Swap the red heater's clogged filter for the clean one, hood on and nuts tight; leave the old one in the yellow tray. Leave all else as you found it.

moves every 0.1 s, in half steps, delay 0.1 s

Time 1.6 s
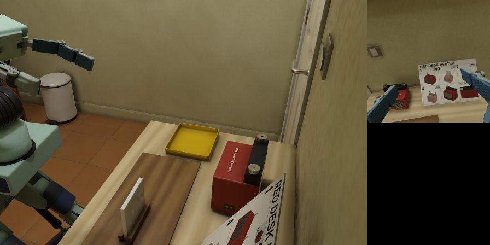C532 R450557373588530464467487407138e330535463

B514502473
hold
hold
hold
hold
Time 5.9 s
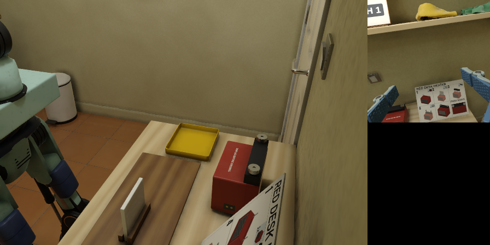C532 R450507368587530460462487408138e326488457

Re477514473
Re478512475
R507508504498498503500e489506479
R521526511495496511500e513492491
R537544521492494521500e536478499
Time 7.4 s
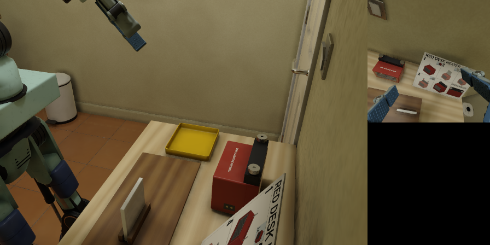C532 R484549387563572471513454412138e368475447

R564578538491476532500
R564580538494474532500
R562580537495472530500
R562580537495472530500
R564580538498470529500
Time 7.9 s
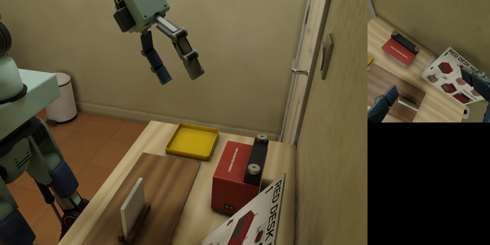C532 R501571397544587480548458423138e398479444

R565580536501470529500
R563580535501470529500
R564576538502470527500
R565574539503470525500
R567568537504470524500
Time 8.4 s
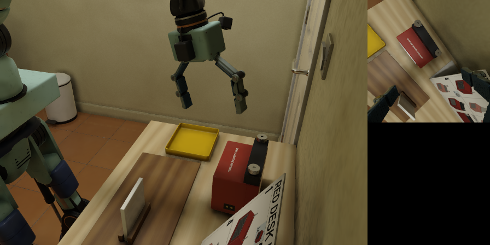C532 R519593408521597490578477441138e429496440

R565558536505472522500
R560546533505474518500
R552536530506478513500
R542524524505484510500
R533516518505488508500
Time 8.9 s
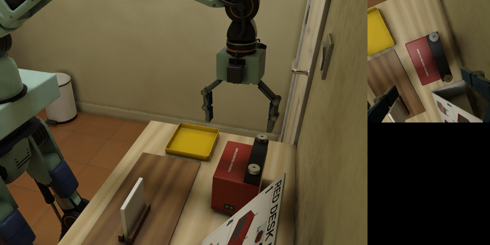C532 R534606416504600497591495460138e447517437

R521510511504492505500
R510504504502496501500
hold
hold
hold
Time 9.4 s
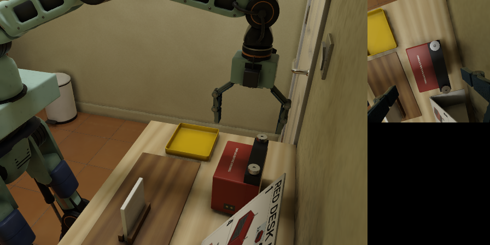C532 R538608419500600500594500466138e453528436

R500522500
R498544499
R498558499
R500562500
R499562502
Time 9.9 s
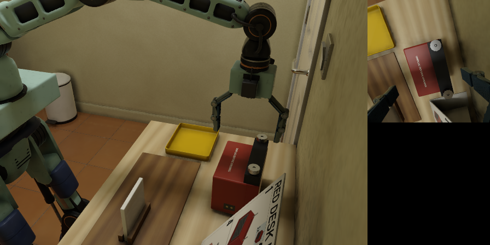C532 R538618418500600500594500466138e454531436

R500558500
R500556500
R500554500
R500552500
R500548500
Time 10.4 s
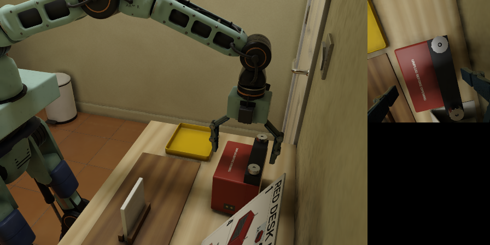C532 R538633418500600500594500466138e456536436

R500538500
R500526500
R500514500
hold
hold
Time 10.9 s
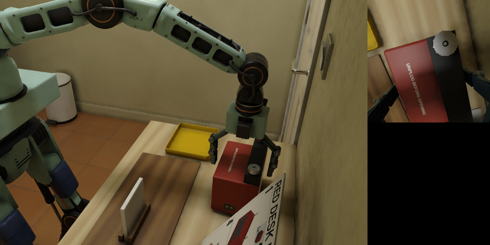C532 R538642418500600500594500466138e458540435

R500498500500500500466
hold
hold
hold
hold
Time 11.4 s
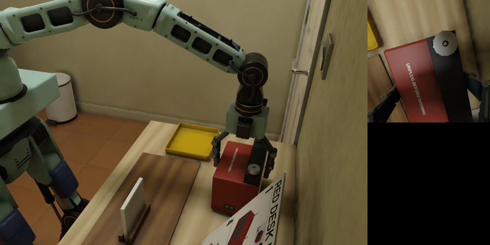C532 R538642418500600500594500466116e458540435

hold
hold
hold
R502488501
R497476501500498500500
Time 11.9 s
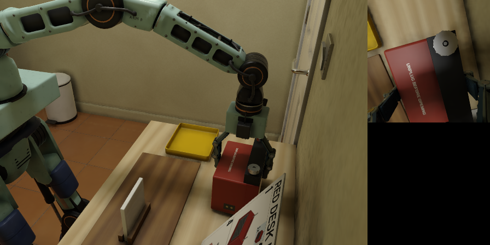C532 R538642418500600500594500466115e458540435

R482470505
R465468511498496499500
R458474514498494499500
R464474513
R475486506502498501500
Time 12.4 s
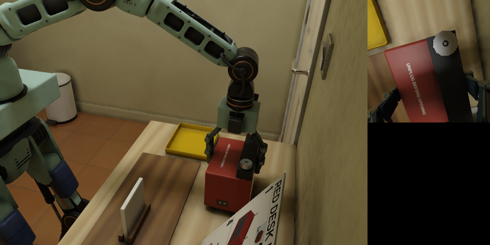C532 R531639421500600500595500470115e453528438

R485500502
R493508500
R499504502
R499496502
hold
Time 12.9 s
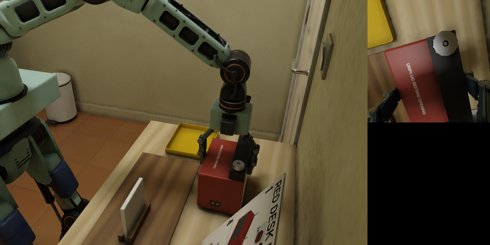C532 R528641421499600500595501470115e453528437

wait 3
R497488501
hold
hold
R497488501
hold
R497498501498498499518
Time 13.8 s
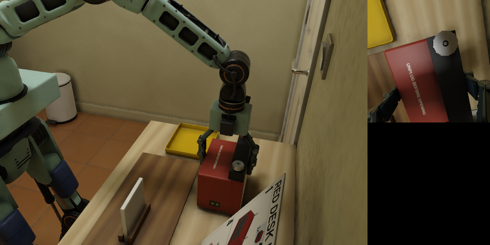C532 R528642422500600500595501470115e453528437

hold
R500498500500500500500
R497504501
hold
hold
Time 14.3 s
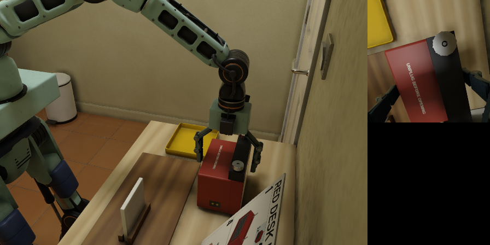C532 R528641422500600500596500471134e453528437

R498498499
R500480500
R500456500
R499432502
R498420499500502500460
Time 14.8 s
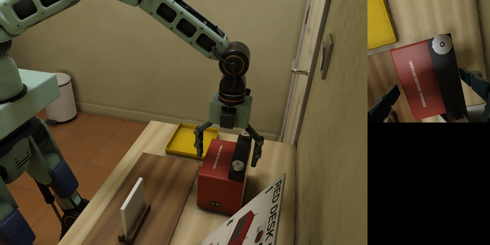C532 R528632422500600500596500471134e451523438

R501418491500512500460
R504428482501526503460
R506452471501552503460
R507478462500576500460
R509490459500586500460
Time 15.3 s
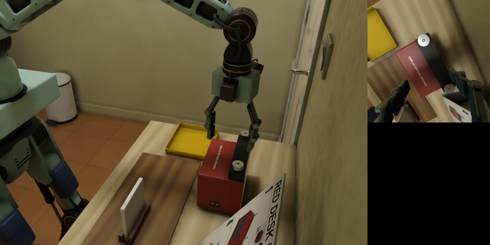C532 R529616416500600500577500437080e449519438

R509492459500586500464
R508494460500578500500
R506494464500570500500
R507494469500558500500
R506496475500548500500
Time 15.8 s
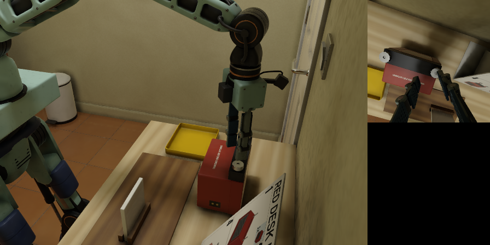C532 R531615406500600500522500402044e451524436

R504498482500536500500
R501498487498526499500
R500500493498512499500
R501498498
R500500500500500500500
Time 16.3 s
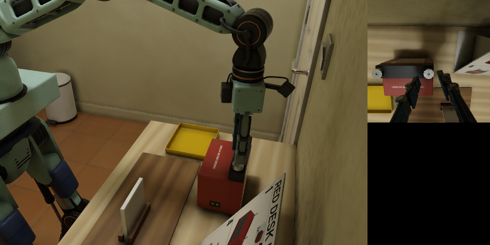C532 R532614402500600500497500400044e452526435

R500500500
R500504500500500500497
R502520501
R503538499
R503540499
R501530498
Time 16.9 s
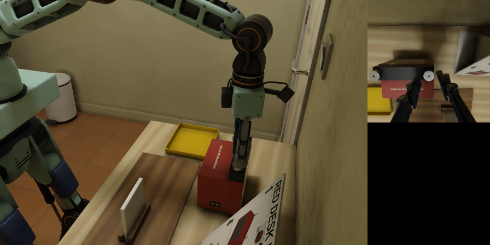C532 R532620402500600500497500400041e453529435

R500514500
R500504500
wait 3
R500500500
hold
R502502501
hold
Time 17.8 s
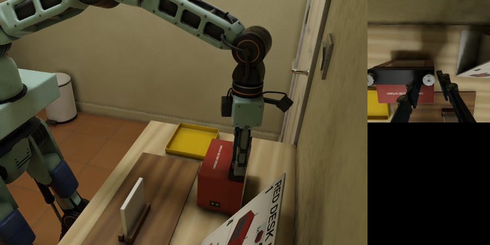C532 R532622402500600500497500400041e454530435

hold
hold
R500500500500500500475
hold
hold
hold
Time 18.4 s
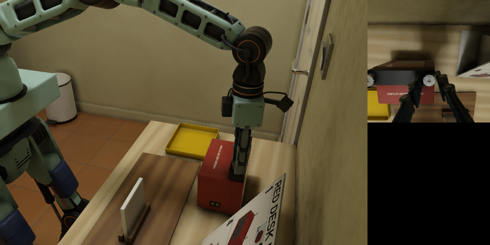C532 R533623402500600500497500400026e454530435

R500500500
hold
R500500500500482500500
R500500500500450500500
R500500500500422500500
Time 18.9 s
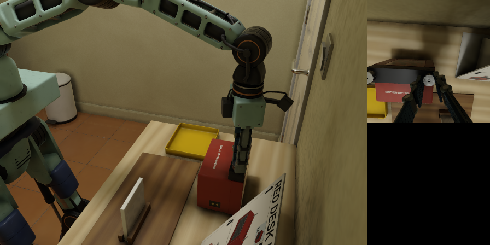C532 R533623402500600500515500401024e454530434

R500500500500402500500
R501500498500394500500
R499500497500392500500
R499500497500390500500
R502500497500390500500
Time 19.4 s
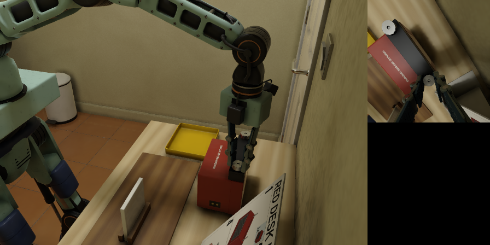C532 R532623403500600500590500457024e452529430

R502500497500390500500
R502500497500392500500
R502500497500390500500
R503500495500390500500
R505500496500390500500e493506474
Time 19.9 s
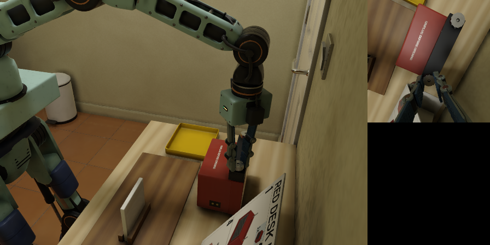C532 R532623403500600500588500548024e451529426

R504500498498392499500
R504500498499392497500
R504500498500392500500
R503500499500392500500
R503500499500390500500
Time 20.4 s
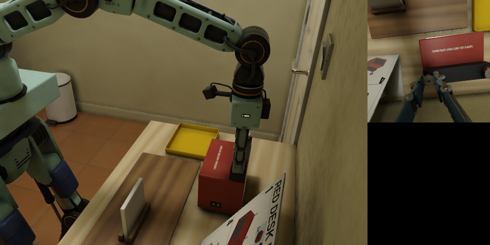C532 R532622402500600500493500600024e449530419

R503500502500392500500
R503500502500390500500
R503500502501390498500
R502500504501392498500
R502500504500392500500
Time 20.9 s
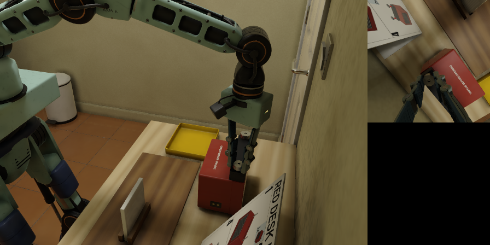C532 R532622402500600500410500544024e448531415

R501500506500392500500
R500500504502390501500
R500500504502390501500
R500500504502416501500
R497500505502460501500
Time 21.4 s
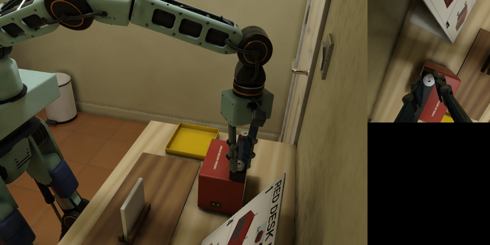C532 R533622402500600499410500457024e448532412

hold
hold
R499500506502516501516
R499500506502536501500
R500500504500568500500
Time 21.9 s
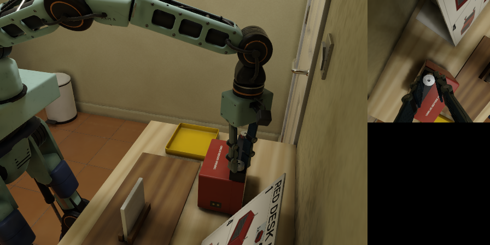C532 R533622403500600500409500459036e448533412

R500502500500594500500
R500500500500604500500
R502500501500608500500e504498509
R500500500500608500500
R498500499500606500500
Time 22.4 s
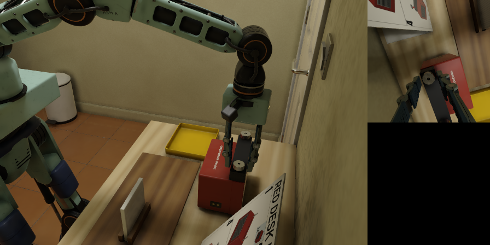C532 R533623403500600500414500552040e449531415

R500498500501606498500
R500500500500606500500
R500500500500606500500
R501500503500606500500
R500500500500606500500
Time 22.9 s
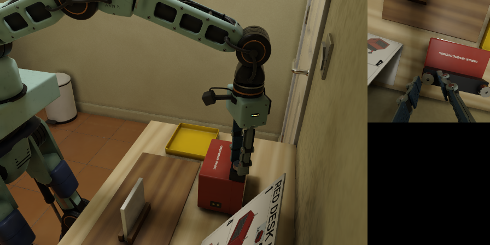C532 R533622403500600500489500599040e449530419

R500500500500606500500
R500500500500606500500
R500498500501606498500
R500500500501606498500
R500500500500606500500
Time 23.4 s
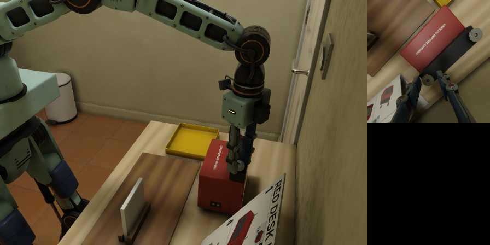C532 R533622403500600500585500553040e451529425

R500502500500606500500
R500500500500606500500
R500500500500606500500
R500500500500606500500
R500500500500606500500
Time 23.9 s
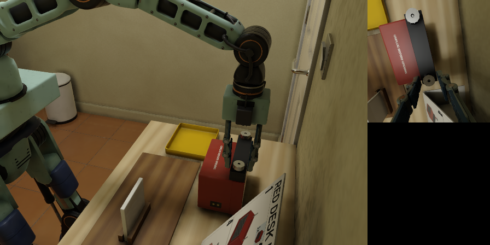C532 R533623403500600500590500456040e452529430

R500500500500606500500
R500500500500606500500
R500500500500598500500
R500500500500560500500
R500500500500520500500
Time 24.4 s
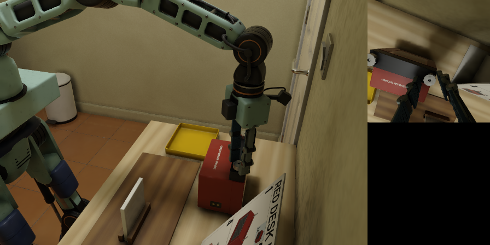C532 R533622403500600500524500403040e454530434

hold
hold
R499500497500500500476
R500500496500494500500
R500500496500466500500
R500500500500436500500
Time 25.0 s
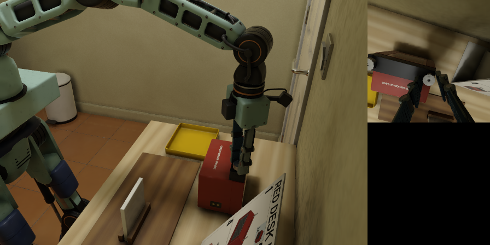C532 R533622402500600500534500406026e454530433

R501500498500412500500
R501500498500398500500
R501500498500392500500
R501500498500390500500
R501500498500390500500e492498476
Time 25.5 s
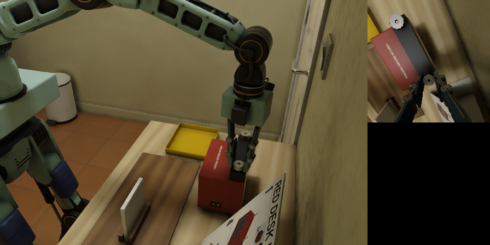C532 R533622402499600500596501473025e453530429

R501500498500392500500
R501500498500390500500
R502500497500390500500
R502500497500392500500
R502500497500392500500
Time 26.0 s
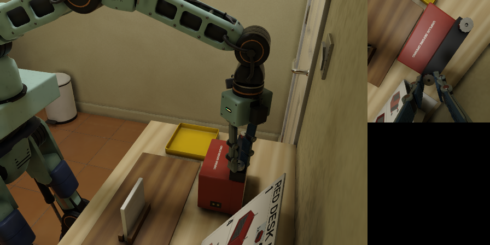C532 R532622402500600500579500561025e451529424

R504500498500392500500
R503500499500390500500
R503500499500390500500
R503500499500392500500
R503500499500390500500
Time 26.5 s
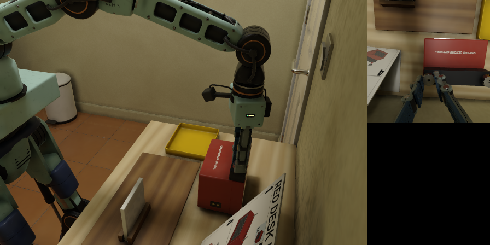C532 R532622402499600500488500599025e450530420

R503500499501390498500
R503500499501392498500
R502500501500392500500
R502500501500392500500
R502500501500392500500
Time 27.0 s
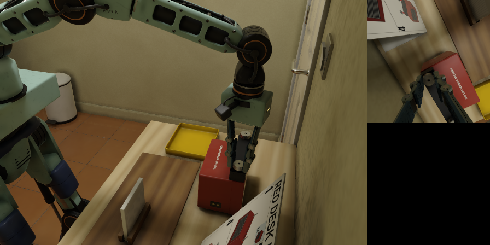C532 R533622402500600500405500530025e448531415

R502500501500392500500
R502500501500390500500
R502500501502390501500
R500500500502398501500
R499500502500436500500
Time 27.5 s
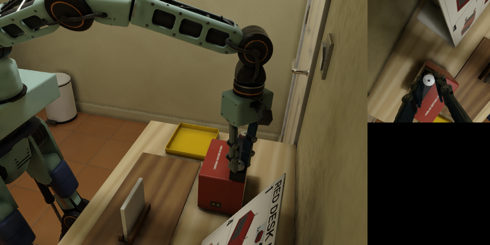C532 R533622402500600500424500434025e448533411

hold
hold
hold
R500500500502516501515e499508494
R500500500502536501500
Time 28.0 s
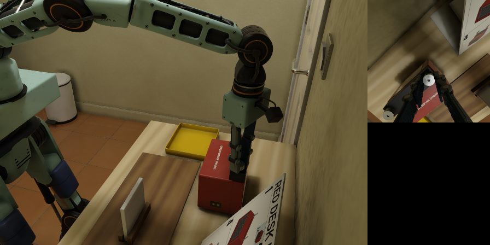C532 R533622402500600500428500431028e447534410

R500500500500564500500
R500500500500590500500
R500500500500602500500
R500500500500602500500
R500500500500602500500
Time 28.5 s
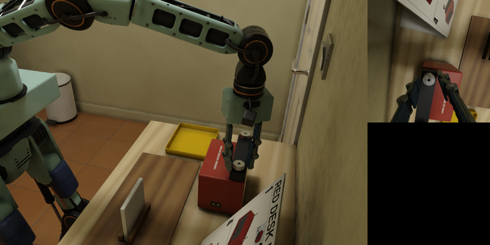C532 R533622402500600500400500495041e448533412

R500500500500604500500
R500500500500604500500
R500500500500604500500
R500500500500604500500
R500500500500604500500
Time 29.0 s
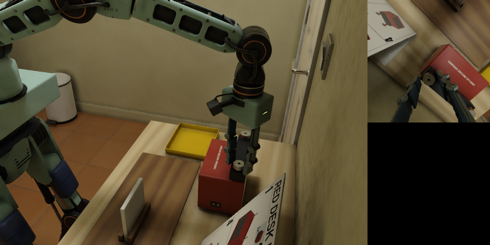C532 R533622402500600500450500587041e449530418

R500500500500602500500
R500500500500602500500
R500498500500602500500
R500498500500604500500
R500500500500602500500
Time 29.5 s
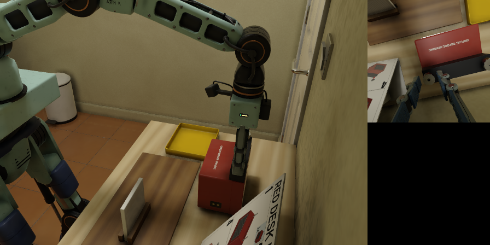C532 R533622402500600500545500589041e450529422

R500500500500602500500
R502500501500602500500
R500500500500604500500
R500502500500604500500
R500500500500604500500
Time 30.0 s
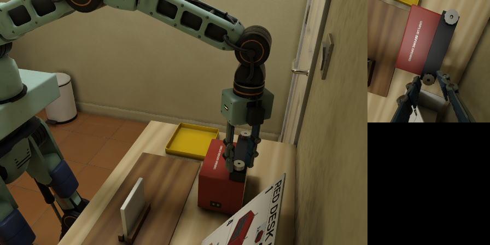C532 R533622402500600500598500522041e452529426

R500500500500604500500
R500500500500602500500
R500500500500604500500e501500510
R500500500500604500500
R500500500500604500500
